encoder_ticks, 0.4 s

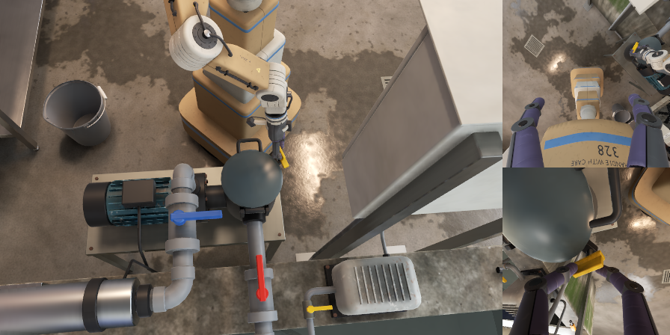R joints 67 40 -104 79 -46 -23 6, 447 -347 824, 27 -5 -96, -43 88 -17, 26, tips 0 -22 146, 0 21 147. L joints 158 -18 -135 67 -29 84 -72, 347 -2 1336, 0 0 -100, 0 -100 0, 126, tips 0 75 146, 0 -74 147. Torso joints 614. Camera 659 -803 1852, -22 32 -92, 76 65 4
2813,2508,865,2943,1519,1783,2121,26,0,-22,146,0,21,147,3850,1838,508,2815,1714,3000,1232,126,0,75,146,0,-74,147,614

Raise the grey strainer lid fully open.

2841,2533,881,3040,1449,1716,2199,39,0,-29,145,0,27,146,3851,1840,509,2817,1714,2999,1232,126,0,75,146,0,-74,147,614
